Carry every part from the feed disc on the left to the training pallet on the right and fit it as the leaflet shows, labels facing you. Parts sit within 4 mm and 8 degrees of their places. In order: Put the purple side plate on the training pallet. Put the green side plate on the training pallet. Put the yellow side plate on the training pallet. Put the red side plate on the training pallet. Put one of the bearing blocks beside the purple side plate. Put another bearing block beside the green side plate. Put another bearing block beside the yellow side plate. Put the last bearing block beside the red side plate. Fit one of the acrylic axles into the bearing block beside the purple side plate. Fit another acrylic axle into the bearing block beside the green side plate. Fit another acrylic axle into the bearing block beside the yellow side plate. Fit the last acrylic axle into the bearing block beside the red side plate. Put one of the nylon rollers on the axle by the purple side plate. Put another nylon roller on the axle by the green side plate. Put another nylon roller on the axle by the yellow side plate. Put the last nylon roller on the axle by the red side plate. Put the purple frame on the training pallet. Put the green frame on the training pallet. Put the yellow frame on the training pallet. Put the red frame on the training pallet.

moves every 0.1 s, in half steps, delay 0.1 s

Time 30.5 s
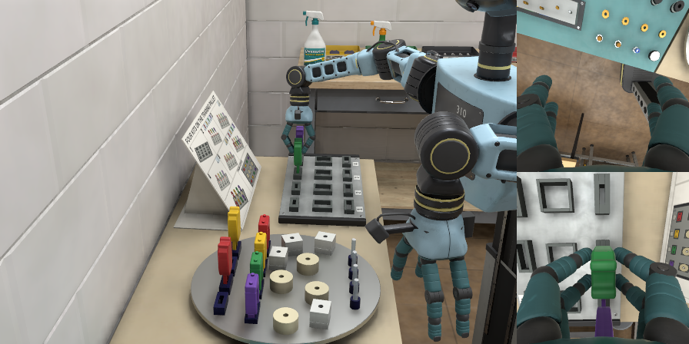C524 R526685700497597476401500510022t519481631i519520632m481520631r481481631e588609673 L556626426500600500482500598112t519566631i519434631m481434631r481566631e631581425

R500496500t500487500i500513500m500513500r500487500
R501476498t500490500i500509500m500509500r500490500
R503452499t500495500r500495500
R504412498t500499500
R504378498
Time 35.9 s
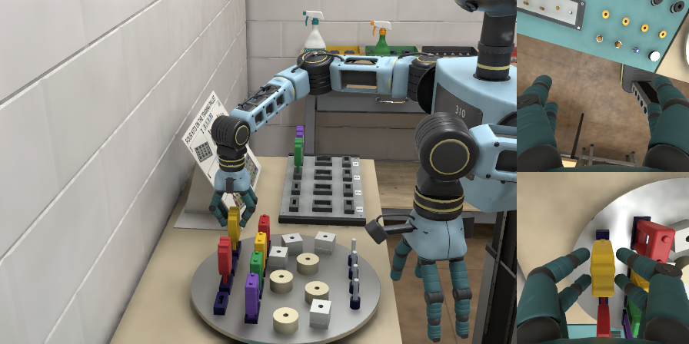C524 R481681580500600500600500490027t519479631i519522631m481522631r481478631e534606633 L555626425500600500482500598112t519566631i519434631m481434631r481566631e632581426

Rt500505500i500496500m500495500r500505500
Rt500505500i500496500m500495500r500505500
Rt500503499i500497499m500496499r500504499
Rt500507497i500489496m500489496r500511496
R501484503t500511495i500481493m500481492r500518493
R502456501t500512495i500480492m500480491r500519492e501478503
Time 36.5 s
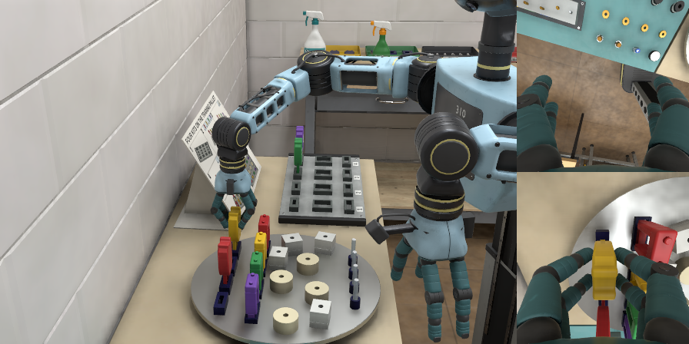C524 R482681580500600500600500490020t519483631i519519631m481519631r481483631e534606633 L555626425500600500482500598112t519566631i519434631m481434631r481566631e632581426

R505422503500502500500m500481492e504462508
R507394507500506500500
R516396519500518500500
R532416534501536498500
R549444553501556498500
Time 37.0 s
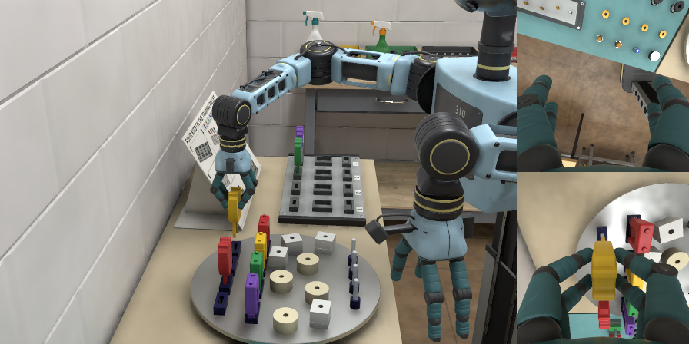C524 R482666581499600500599501487018t519484631i519518631m481518631r481483631e535599636 L555626425500600500482500598112t519566631i519434631m481434631r481566631e632581426

R562464572502574497500
R570474582502588497500e560488575
R573478592503594495500
R572482593503596495500
R569486594503596495500
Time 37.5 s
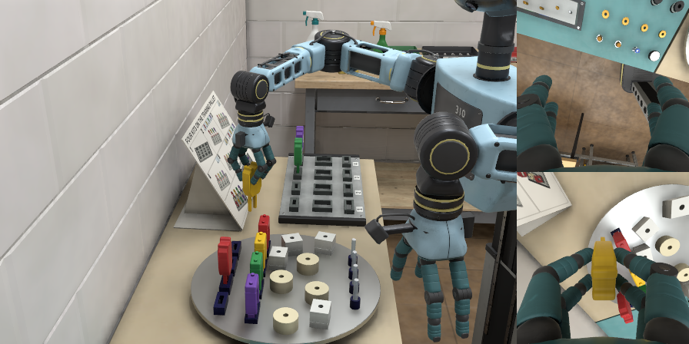C524 R494657596500600501579501439018t519484631i519518631m481518631r481483631e546596651 L555626426500600501482499598112t519566631i519434631m481434631r481566631e632581426

R563496595502598494500
R560508597502598494500
R558520599502598494500
R554528601502596494500
R552530601500596493500
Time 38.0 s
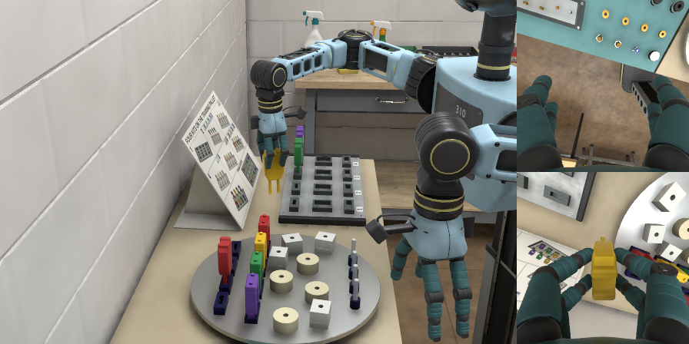C524 R506657616504600501521500402018t519484631i519518631m481518631r481483631e563600665 L555626426500600501482499598112t519566631i519434631m481434631r481566631e631581425

R548532603499596494500
R545532604499596494500
R543530607501596496500
R540530608499596494500e579520513
R537530608498596496500e572520508
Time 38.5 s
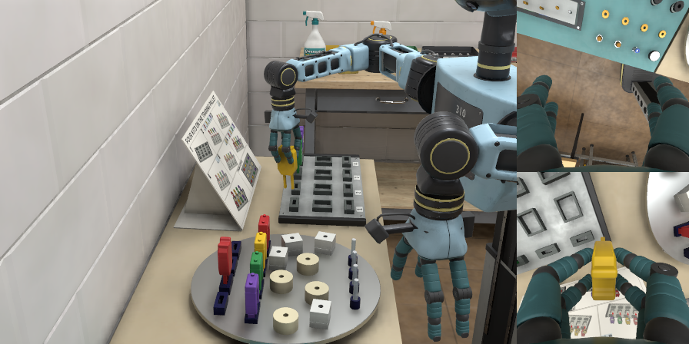C524 R515664638507600496453499412018t519484631i519518631m481518631r481483631e581605672 L555626426500600501482500598112t519566631i519434631m481434631r481566631e631581425

R532532609498596496500e564520505
R529532610498596499500e557514503
R526534610498594499500e549516500
R523536611498592499500
R518538600498582499500
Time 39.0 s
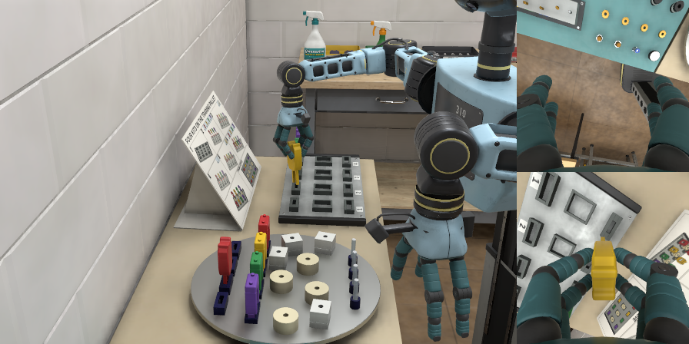C524 R521671661504599489407500464018t519484631i519518631m481518631r481483631e595608674 L555626426500600500482500598112t519566631i519434631m481434631r481566631e631581425

R514542582498568499500
R510534556500546500500
R507522532502526501500
R504508512502510501500
hold
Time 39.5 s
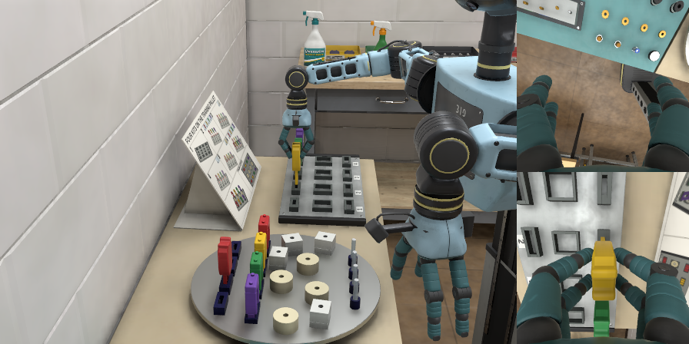C524 R523679677500599487400501508018t519484631i519518631m481518631r481483631e598609674 L555626426500600500482500598112t519566631i519434631m481434631r481566631e631581425

hold
hold
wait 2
R502498497
R502498494
hold
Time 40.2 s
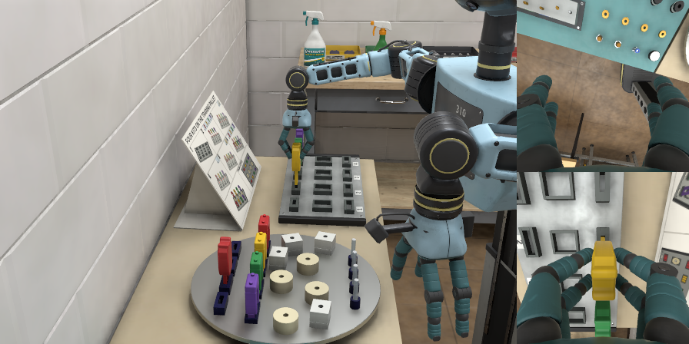C524 R523679677499599487400500509018t519484631i519518631m481518631r481483631e598609674 L555626426500600500482500598112t519566631i519434631m481434631r481566631e631581425

hold
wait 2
R502500501
R502502501500498500500
R503506499
R503510499500498500500
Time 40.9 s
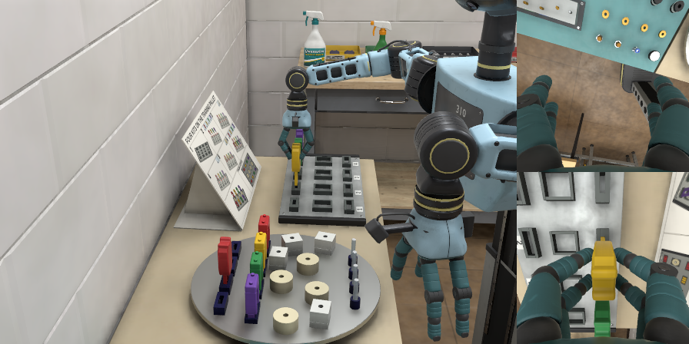C524 R523679677499599487400500509018t519484631i519518631m481518631r481483631e598609674 L555626426500600500482500598112t519566631i519434631m481434631r481566631e631581425

R502510501
R503506507
R504504505502500501500
R503502499506500502500
R503504492509500501500
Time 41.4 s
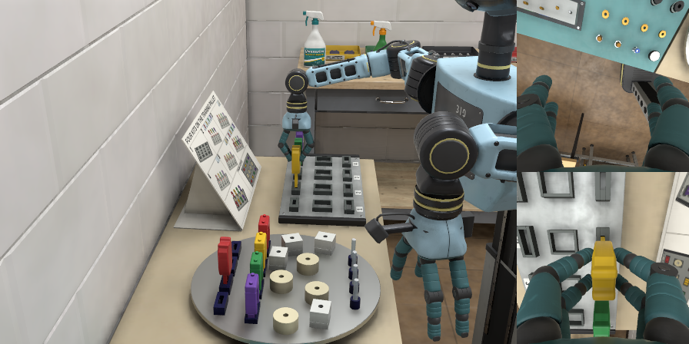C524 R523681677499599487400500508018t519484631i519518631m481518631r481483631e597609674 L555626426500600500482500598112t519566631i519434631m481434631r481566631e631581425

R502506489512500501500
R502508487512500501500
R502508487513500499500
R502508487513500499500
R504508488510500500500
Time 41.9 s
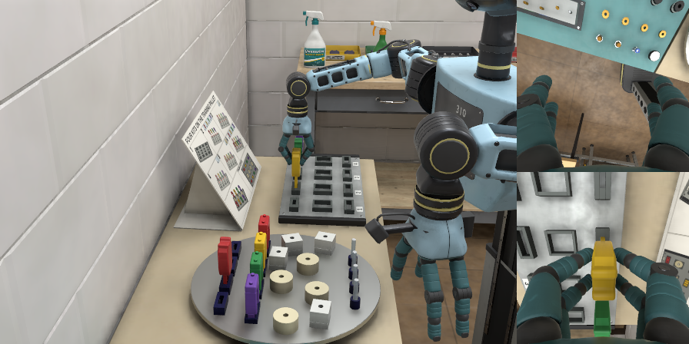C524 R523683675499600496400499508018t519484631i519518631m481518631r481483631e598609674 L555626426500600500482500598112t519566631i519434631m481434631r481566631e631581425

R503510492507500500500t500510496r500519491
R503510495
hold
hold
hold
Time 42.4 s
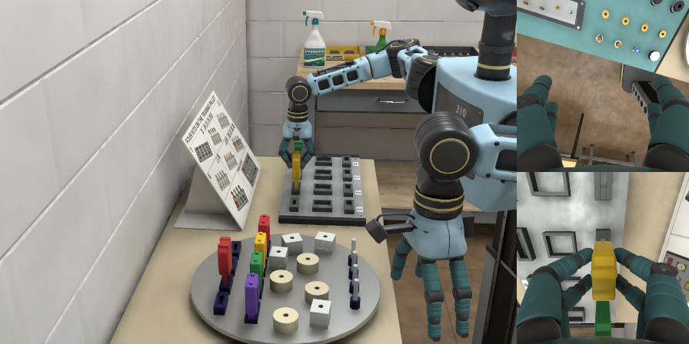C524 R523685674499600500400499508018t519484630i519518630m481518631r481483630e597608674 L555626426500600500482500598112t519566631i519434631m481434631r481566631e631581425

Rt500509497i500484494m500484494r500516494
Rt500504499i500493498m500493498r500507498
Rt500499500i500501500m500501500r500499500
Rt500497500i500503500m500503500r500497500
Rt500496500i500505500m500505500r500496500
R502496501t500487500i500513500m500513500r500487500
R502478501i500510500m500511500
R500454500m500507500r500492500
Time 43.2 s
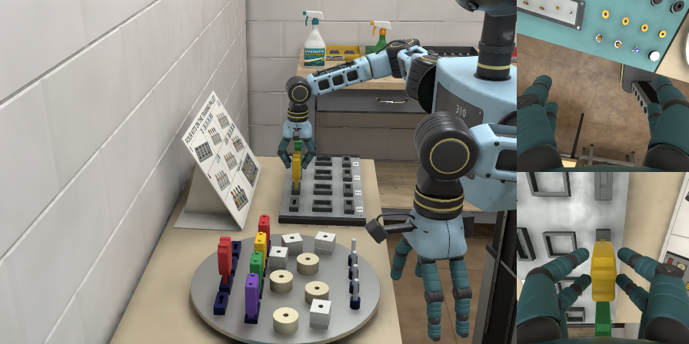C524 R523685674499600500400499508037t519474631i519527631m481527631r481475631e597608674 L555626426500600500482500598112t519566631i519434631m481434631r481566631e631581425

R501416498e516506499
R502386497500498500500r500499500e516508499
R500378490500494500500
R496390481501486498500
R484424453501466498500
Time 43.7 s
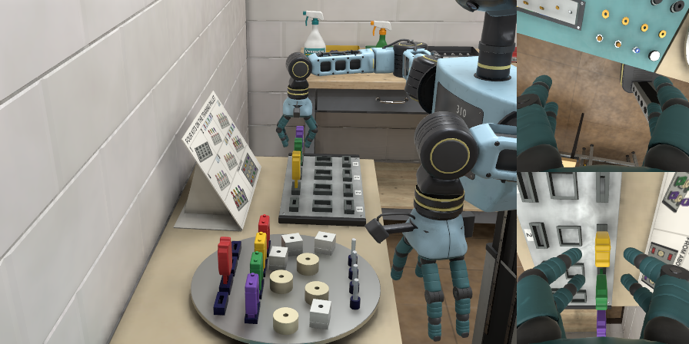C524 R523665673498600500400498506046t519469631i519531631m481531631r481469631e600609674 L556626426500600500482500598112t519566631i519434631m481434631r481566631e631581425

R473454426501446498500
R462478396501428498500
R456488380498416499500
R453492371498410499500
R454492366498406499500
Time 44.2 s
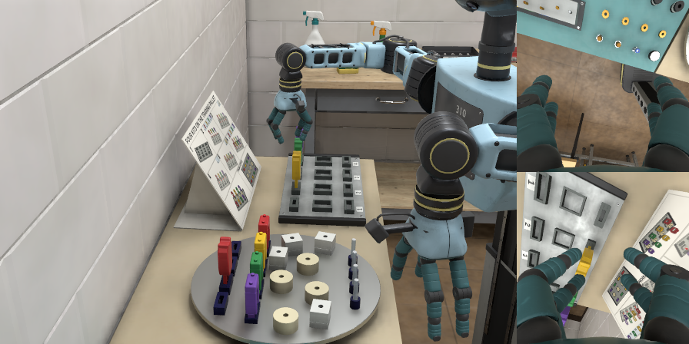C524 R516657655499600500407499462046t519469631i519531631m481531631r481469631e592607674 L555626426500600500482500598112t519566631i519434631m481434631r481566631e631581425

R455492365500406500500
R452492365499406502500
R452494365497406501500
R452494365498406499500e394472456
R452494365498406499500
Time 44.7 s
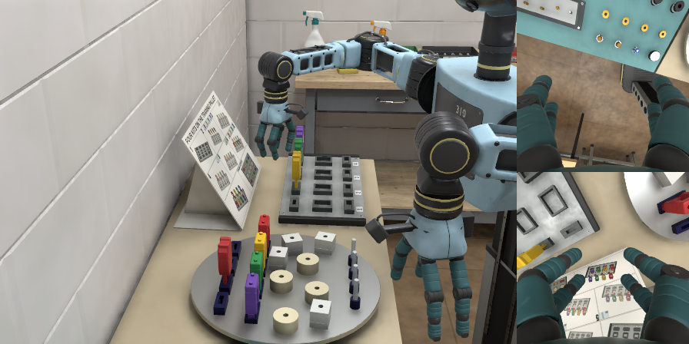C524 R506656626500600500452500412046t519469631i519531631m481531631r481469631e572602670 L555626426500600500482500598112t519566631i519434631m481434631r481566631e631581425

R454496366499406502500
R454504366499406502500
R454514366499406502500
R452520365497406501500
R451526367497406501500
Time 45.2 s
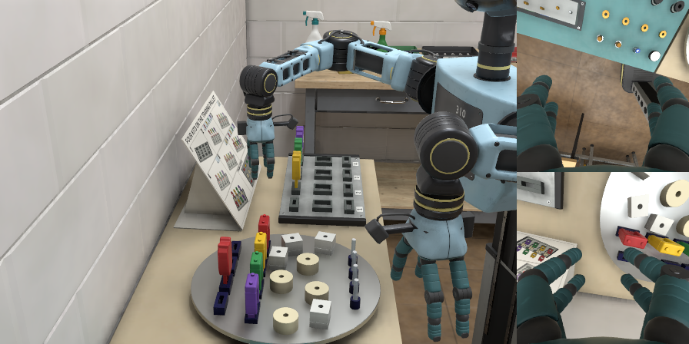C524 R497657598501600501519500402046t519469631i519531631m481531631r481469631e550598656 L555626426500600500482500598112t519566631i519434631m481434631r481566631e631581425

R451528367499406502500e418500390
R452528365498406503500
R452526365498406503500
R451528367498406503500
R452528369498408503500
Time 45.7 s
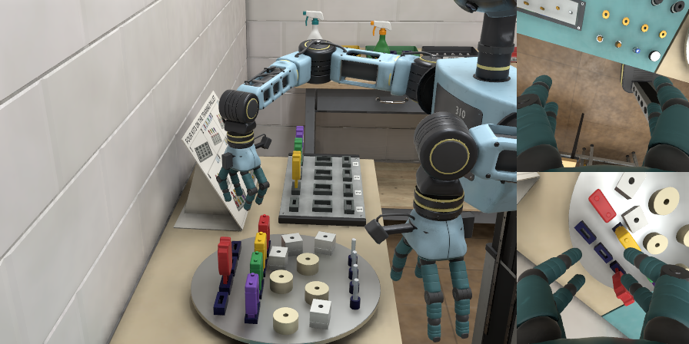C524 R487663569501600500577499436046t519469631i519531631m481531631r481469631e533599632 L555626425500600500482500598112t519566631i519434631m481434631r481566631e632581426

R455526374498412503500
R463522395498426503500
R474516421498444503500
R485510455498466503500
hold
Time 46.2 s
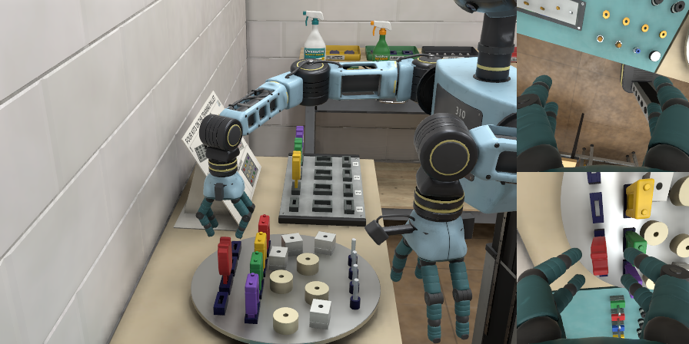C524 R479668545501600500599499486046t519469631i519531631m481531631r481469631e528604606 L555627425500600500482500598112t519566631i519434631m481434631r481566631e632581426

R497500498501494503500
hold
hold
R501500503
Re499494497
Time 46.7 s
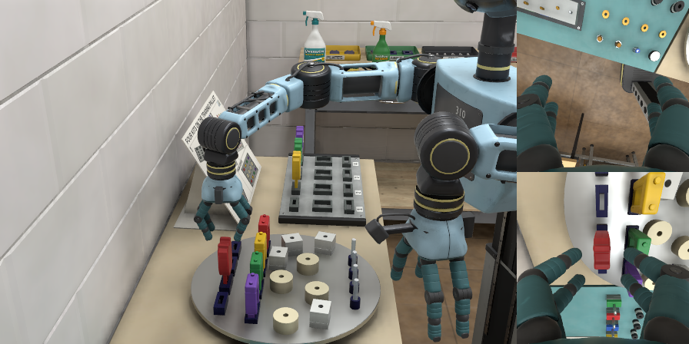C524 R478668544500600500600500491046t519469631i519531631m481531631r481469631e528605602 L555626425500600500482500598112t519566631i519434631m481434631r481566631e632581426

hold
R502498504
hold
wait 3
R501498506
hold
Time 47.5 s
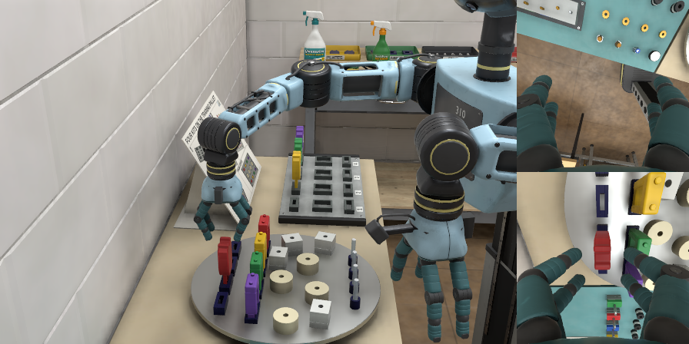C524 R478668544500600500600500491046t519469631i519531631m481531631r481469631e528604602 L555626425500600501482500598112t519566631i519434631m481434631r481566631e632581426

hold
hold
hold
R502522504t500505500i500496500m500495500r500505500
R502546504
R502562504t500505500i500495500m500495500r500505500
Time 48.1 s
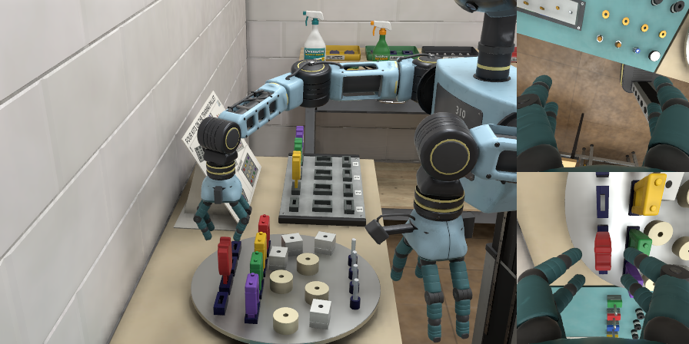C524 R478669544500600500600500491045t519470631i519531631m481530631r481470631e528604602 L555626425500600501482500598112t519566631i519434631m481434631r481566631e632581426

R503562502t500505500i500496500m500495500r500505500
R503548502t500504500i500496500m500495500r500505500
R503534502t500504500i500496500m500495500r500505500
R503520502t500504500i500496500m500495500r500505500
Rt500504500i500496500m500495500r500505500
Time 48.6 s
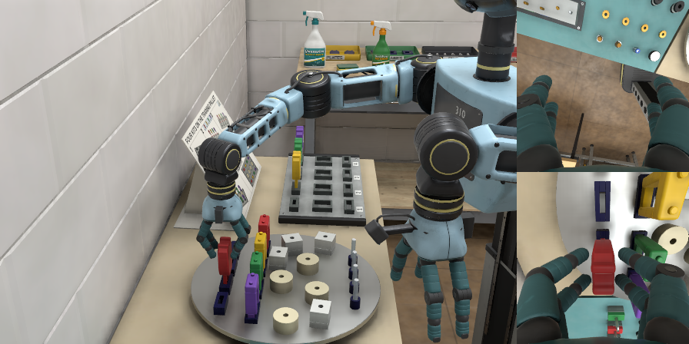C524 R478680545500600500600500491031t519477631i519524631m481522631r481478631e528610601 L555626425500600501482500598112t519566631i519434631m481434631r481566631e632581426

Rt500504500i500496500m500495500r500505500
Rt500504500i500496500m500495500r500505500
Rt500504500i500496500m500500499r500499500
Rt500502499m500495498r500504498
R503484502t500506498i500490497m500487496r500512496
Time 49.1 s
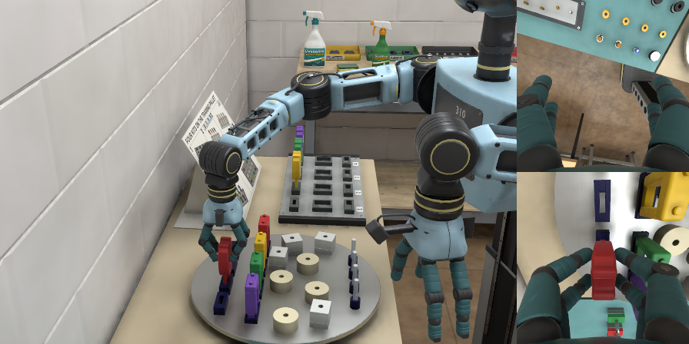C524 R478681545500600500600500491021t519482631i519520631m481519632r481481632e528611601 L555626425500600500482500598112t519566631i519434631m481434631r481566631e632581426

R503456502t500510496i500483494m500480493r500519493
R504420505500502500500t500512495i500481492m500479491r500521491e498456511
R504392508500506500500m500480492r500520492
R510392524500518500500i500483493
R520414545500536500500
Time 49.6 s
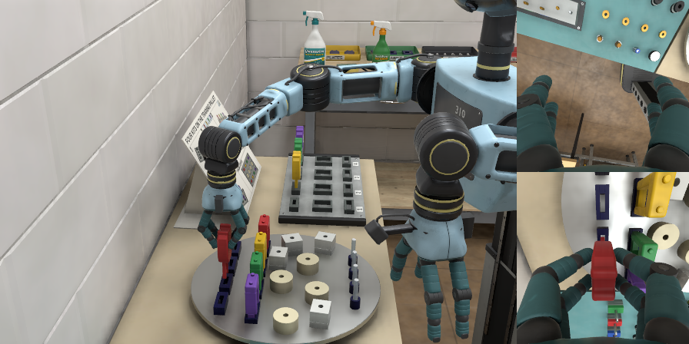C524 R478671545500600500599500490018t519483630i519518631m481517631r481483631e528605603 L555626425500600501482500598112t519566631i519434631m481434631r481566631e632581426

R532440570503558499500
R540456593504576498500
R547466605502588497500e521474600
R549468612503594495500e532476605
R551472613502596494500e539480602
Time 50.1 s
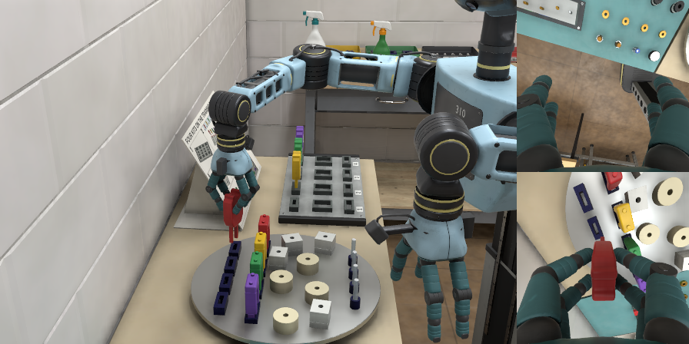C524 R484657559500600502587501451018t519484630i519518631m481517631r481483631e530597620 L555626425500600501482499598112t519566631i519434631m481434631r481566631e632581426

R550478614502598494500
R550486614502598494500
R550494614502598494500
R551504616502596494500
R551516616502596494500
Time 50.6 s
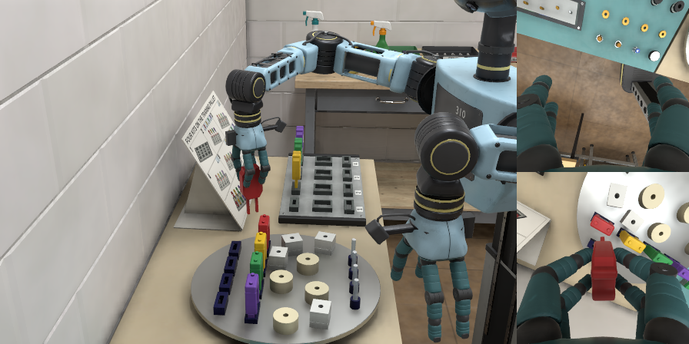C524 R493653582503600501535500406018t519484630i519518631m481517631r481483631e539595642 L555626425500600501482499598112t519566631i519434631m481434631r481566631e632582425

R551528616500598493500e575514581
R550538614500598493500
R551542613499598494500
R551544613499596494500
R551544613498596496500
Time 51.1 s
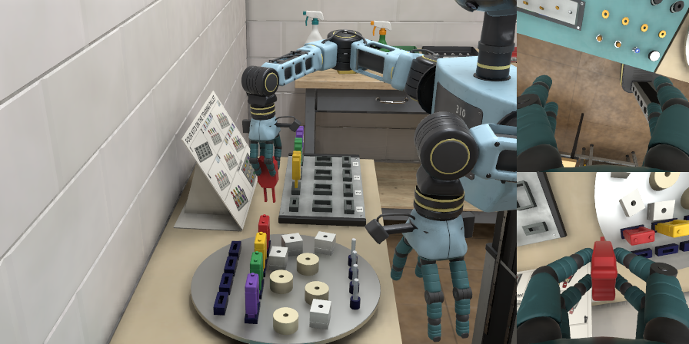C524 R503659606506600497465500406018t519484630i519518631m481517631r481483631e555599660 L555626426500600501482499598112t519566631i519434631m481434631r481566631e632581425

R551544613498596496500
R551544613498596496500
R551542613498594496500
R550544610497594498500
R552544608497592498500e599520515
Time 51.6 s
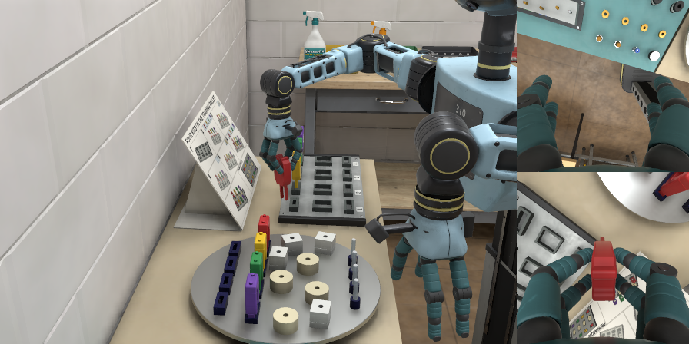C524 R512668630505599491413500451018t519484630i519518631m481517631r481483631e577604671 L555626426500600501482500598112t519566631i519434631m481434631r481566631e631581425

R545546597498584499500
R538544579498568499500
R527536553500546500500
R514522529500524500500
hold
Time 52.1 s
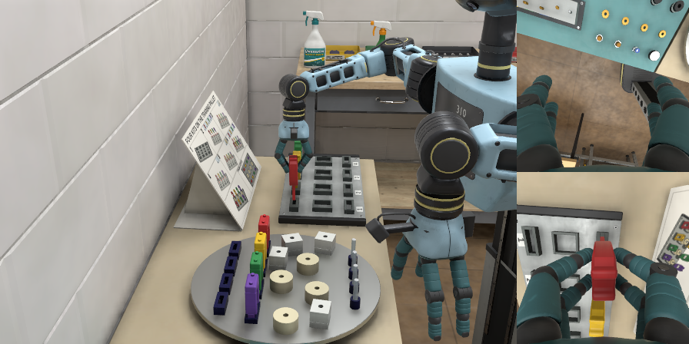C524 R520678649499599487400500505018t519484630i519518631m481517631r481483631e593607674 L556626426500600500482500598112t519566631i519434631m481434631r481566631e631581425

hold
hold
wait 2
R503498499
R502498497t500510496i500482492
hold
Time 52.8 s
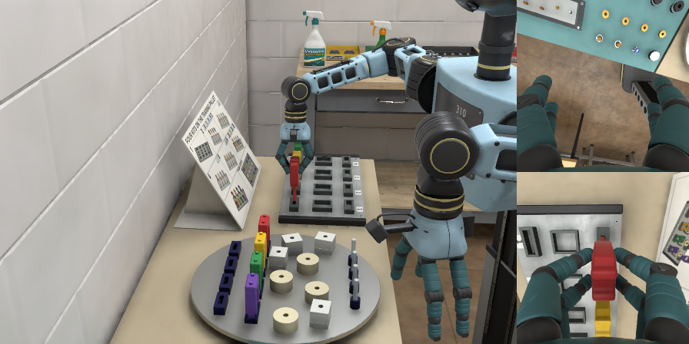C524 R521679651499599487400500509018t519484630i519518631m481517631r481483631e594607674 L555626426500600500482500598112t519566631i519434631m481434631r481566631e631581425

hold
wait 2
R503500499
R500504500500498500500
R500506500
R500510500
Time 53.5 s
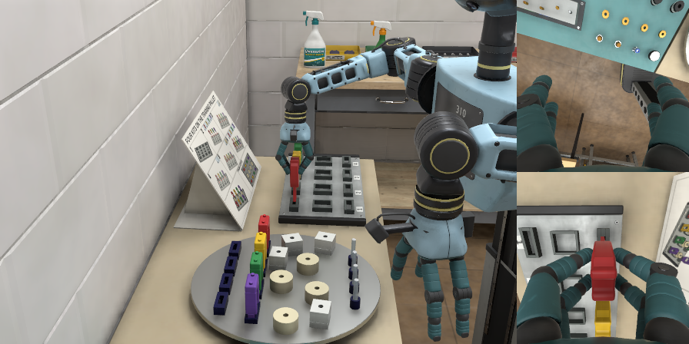C524 R521679650499599487400500509018t519483630i519518630m481517631r481483631e594607674 L555626426500600500482500598112t519566631i519434631m481434631r481566631e631581425

R501508503
R503506507
R504504505502500501500
R503506499506500502500
R502508494509500501500
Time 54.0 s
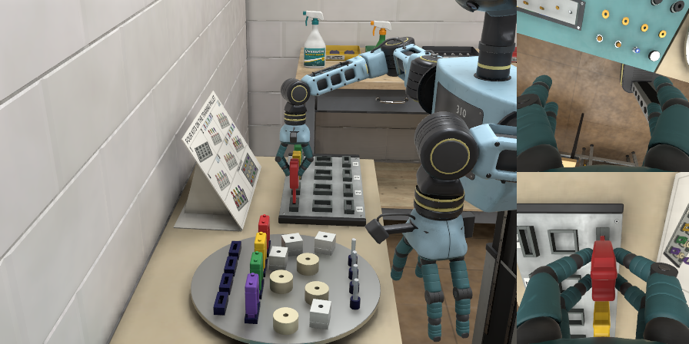C524 R521681651499599488400500508018t519483630i519518630m481517631r481483631e593607674 L556626426500600500482500598112t519566631i519434631m481434631r481566631e631581425

R502510489512500501500
R501512488513500499500
R502508487513500499500
R502506487512500501500
R504506488512500501500
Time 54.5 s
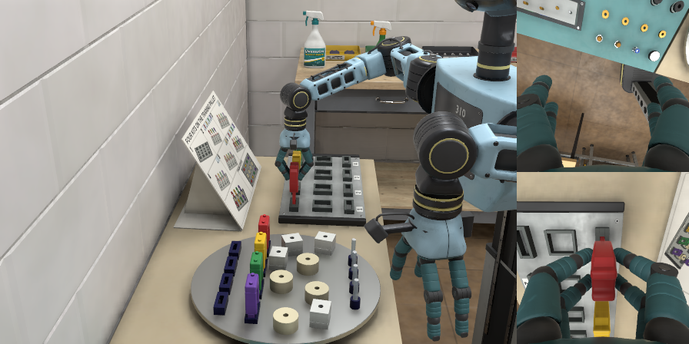C524 R520683649499600496400499508018t519483630i519518630m481517631r481483631e591607674 L555626426500600500482500598112t519566631i519434631m481434631r481566631e631582425

R502508489509500501500
R503512495
hold
hold
hold
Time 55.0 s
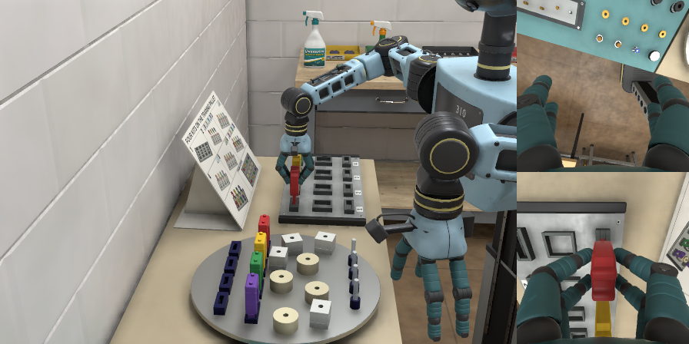C524 R521685647498600501400498508018t519483630i519518630m481517631r481483631e589607673 L555626426500600500482500598112t519566631i519434631m481434631r481566631e631581425

Rt500509498i500484494m500482493r500518493
Rt500504499i500493497m500492497r500508497
Rt500499500i500501500m500501500r500499500
Rt500498500i500503500m500503500r500497500
Rt500496500i500504500m500504500r500496500
R502496501t500486500i500513500m500514500r500486500
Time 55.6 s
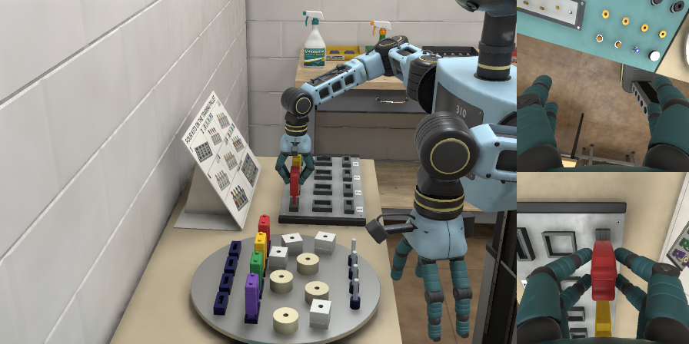C524 R521685647498600501400498508023t519481630i519521630m481520631r481480631e590607673 L555626426500600500482500598112t519566631i519434631m481434631r481566631e631581425

R502478501t500483501i500516501m500517500r500483500
R501452498
R501414498
R501384498501498498500m500503500r500497500
R498384492501494498500e506506499
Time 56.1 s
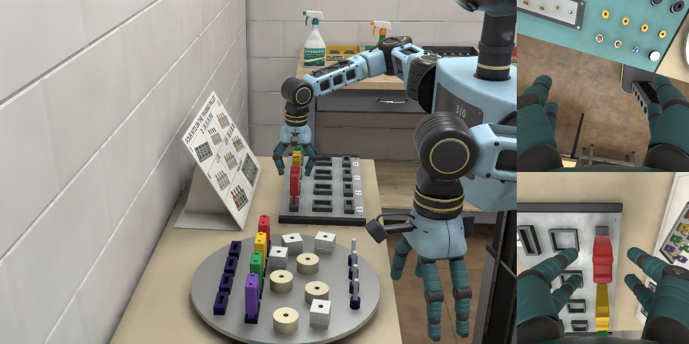C524 R521676647498600501400498508056t519464631i519536631m481536631r481464631e591606674 L555626426500600500482500598112t519566631i519434631m481434631r481566631e631581425

R495408479501488498500e490502500
R482456451501476498500
R472498420501460498500
R472534386499442497500
R477552360498428499500
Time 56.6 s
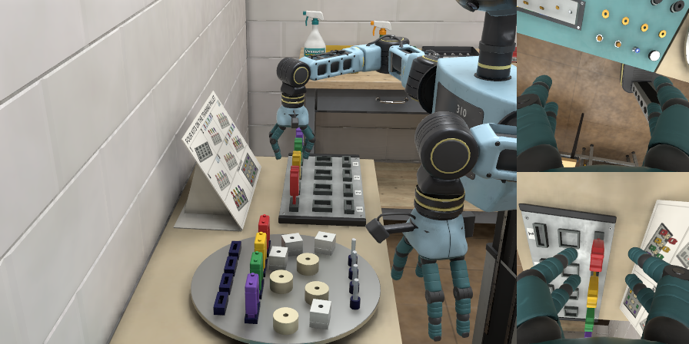C524 R517663638499600501400499492057t519464631i519537631m481537631r481463631e587606673 L556626426500600500482500598112t519566631i519434631m481434631r481566631e631581425

R493562347498418499500
R512564341497412501500
R537566344497410501500
R559566351497410501500e406506453
R580566363498414499500e415510451
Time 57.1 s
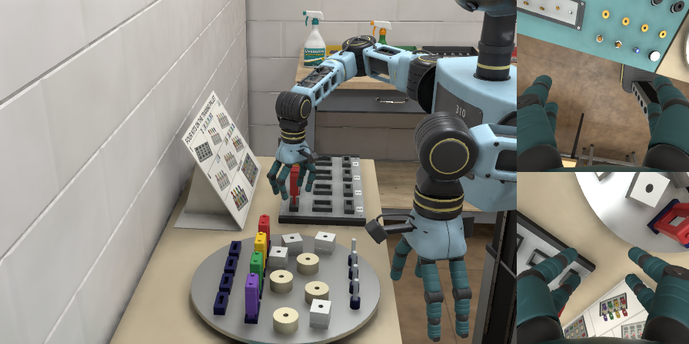C524 R519677606499600501423500437057t519464631i519537631m481537631r481463631e566604667 L555626426500600500482500598112t519566631i519434631m481434631r481566631e631581425

R592562377498420499500e419514444
R587552402497434498500
R573540429497450498500
R547524460
R526512484497486501500
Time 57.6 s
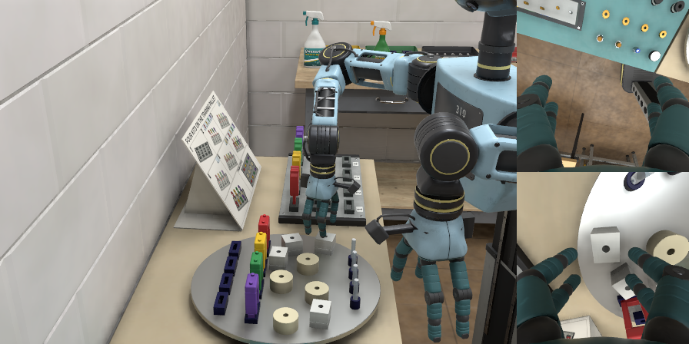C524 R535688585500600501462501408057t519464631i519537631m481537631r481463631e550607656 L555626425500600500482500598112t519566631i519434631m481434631r481566631e631581425

hold
R504500501
hold
hold
R500512500t500505500i500495500m500495500r500505500
R500526500
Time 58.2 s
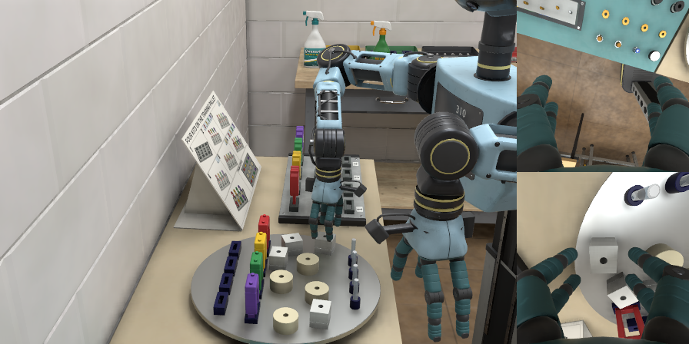C524 R537689583500600500465500406057t519464631i519537631m481537631r481463631e549608655 L555626425500600500482500598112t519566631i519434631m481434631r481566631e631581425

R500534500t500505500i500495500m500495500r500505500
R502534501t500505500i500495500m500495500r500505500
R502526501t500505500i500495500m500495500r500505500
R502518501t500506500i500495500m500495500r500505500
R502510501t500506500i500494500m500494500r500505500
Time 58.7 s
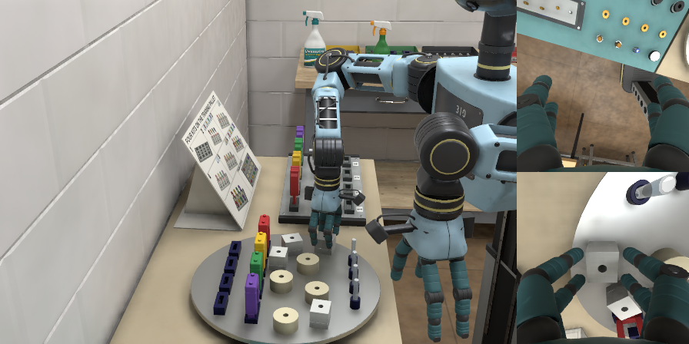C524 R537695583500600500465500406042t519471631i519530631m481530631r481470631e548611653 L555626425500600500482500598112t519566631i519434631m481434631r481566631e631581425

Rt500506500i500494500m500494500r500505500
Rt500501500i500498500m500494500r500505500
Rt500502499i500497499m500498499r500502499
Rt500507497i500490497m500490497r500509497
Rt500513496i500482495m500483495r500516495
R502486501t500515496i500478493m500479493r500520494
R502456501t500514496
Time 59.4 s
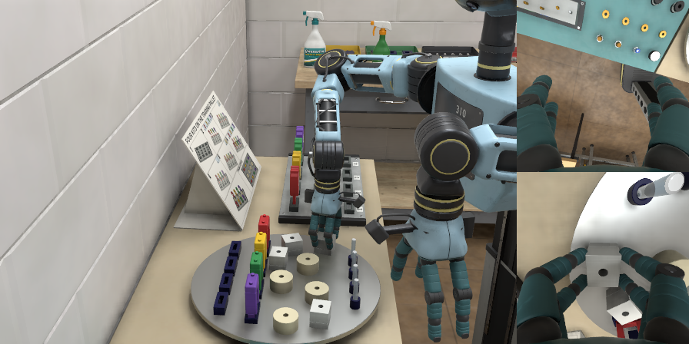C524 R537696583500600500465500406033t519476631i519526631m481525631r481475631e548611653 L555626425500600500482500598112t519566631i519434631m481434631r481566631e631581425

R498434511
R489424526500498500500
R476434556501496498500
R463454596502496497500
R464476630502494497500
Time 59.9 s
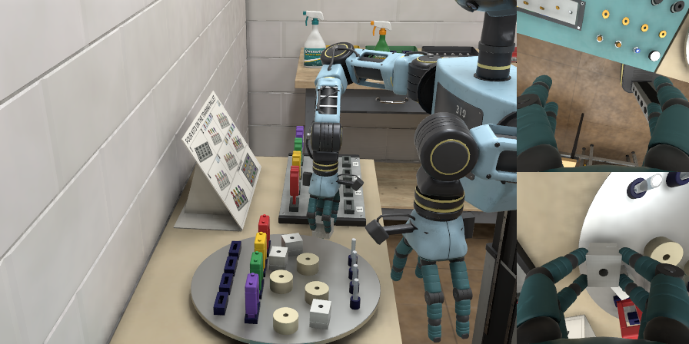C524 R535684587499600500466500406032t519477631i519525631m481525631r481476631e553607658 L555626425500600501482499598112t519566631i519434631m481434631r481566631e631581425

R471492655502492497500
R492500667502492497500
R514506670502492497500
R537508669505492496500e648508529
R552508664505490496500e648510517
